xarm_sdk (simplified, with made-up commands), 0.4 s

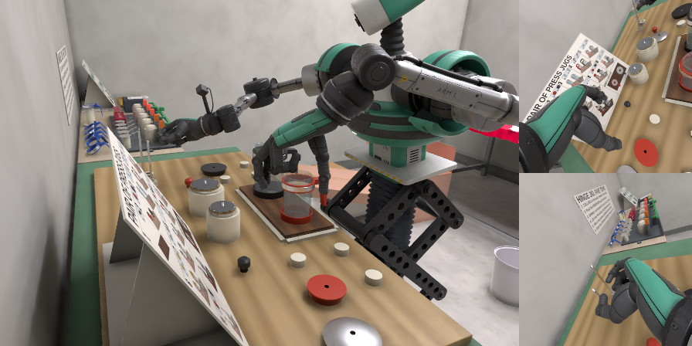R 646 -253 158, 90 0 -44, 0 -100 0, 13, tips 17 27 107, 18 67 108, 6 43 75, -10 40 66, -21 39 60. L 513 322 225, 0 0 -100, -76 65 -1, 85, tips 16 3 124, 24 -97 126, 6 -96 126, -10 -41 66, -22 -39 59. Base. Camera 799 831 466, -38 -85 -36, -92 40 1
right.set_servo_cartesian([646.5, -253.0, 157.8, -179.5, -64.0, -0.4])
right.set_gripper_position(115)
right.move_thumb(17.3, 27.1, 106.6)
right.move_index(17.8, 66.8, 108.0)
right.move_middle(6.2, 43.4, 74.6)
right.move_ring(-9.7, 40.1, 65.8)
right.move_little(-21.4, 38.6, 59.9)
left.set_servo_cartesian([513.3, 321.7, 225.1, -179.7, 0.1, -130.2])
left.set_gripper_position(749)
left.move_thumb(15.5, 3.2, 124.3)
left.move_index(23.6, -96.7, 125.9)
left.move_middle(5.7, -96.2, 125.8)
left.move_ring(-9.7, -40.6, 65.5)
left.move_little(-21.6, -38.8, 59.3)
base.move(0.0, 0.0, 0.0)

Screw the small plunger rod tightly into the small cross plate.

right.set_servo_cartesian([662.3, -253.4, 150.8, -179.5, -64.0, -0.4])
right.move_thumb(17.2, 27.6, 105.9)
right.move_index(17.8, 66.9, 108.1)
right.move_middle(6.2, 43.4, 74.7)
right.move_ring(-9.9, 40.0, 66.2)
right.move_little(-21.2, 38.6, 60.0)
left.set_servo_cartesian([513.4, 321.9, 224.8, -179.7, 0.0, -130.2])
left.move_middle(5.7, -96.3, 125.8)
left.move_ring(-9.8, -40.8, 65.0)
left.move_little(-21.4, -38.8, 59.3)
